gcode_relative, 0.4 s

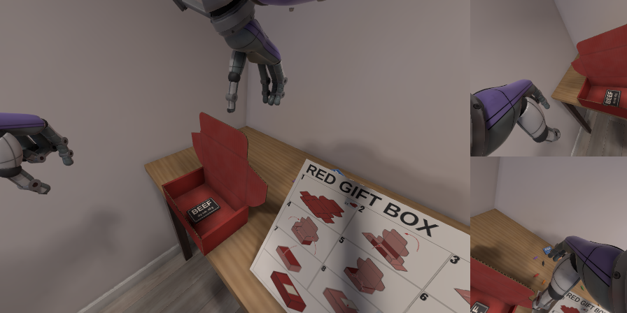R 553 11 361, -2 1 -100, 69 -73 -3, 87, tips 15 -4 125, 21 98 125, 4 97 125, -13 98 122. L 383 337 284, 14 2 -99, -97 -18 -14, 30, tips 15 -16 125, 15 -78 126, 6 -43 74, -10 -40 66. Base. Head 6 34. Camera 186 9 471, 82 8 -56, 10 -100 0

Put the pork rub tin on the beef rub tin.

T1 G91 G1 X33.1 Y-51.2 Z-44.9 A-7.6 B-6.9 C-11.4 S86.8
T2 G91 G1 X0.0 Y0.0 Z0.0 A0.0 B0.0 C0.0 S29.9
